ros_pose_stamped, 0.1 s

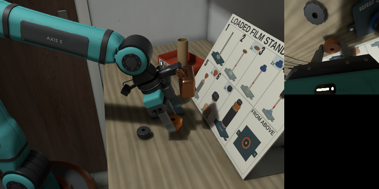R 562 -198 907, 36 -14 -92, 36 93 0, 51. Camera 384 -800 1391, 14 84 -53, 97 -21 -8
pose: {position: {x: 0.5615, y: -0.1984, z: 0.9071}, orientation: {x: 0.181, y: 0.963, z: -0.037, w: 0.195}}
gripper: {position: 0.0508}

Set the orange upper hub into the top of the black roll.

pose: {position: {x: 0.5628, y: -0.1870, z: 0.9660}, orientation: {x: 0.151, y: 0.968, z: -0.030, w: 0.196}}
gripper: {position: 0.0364}
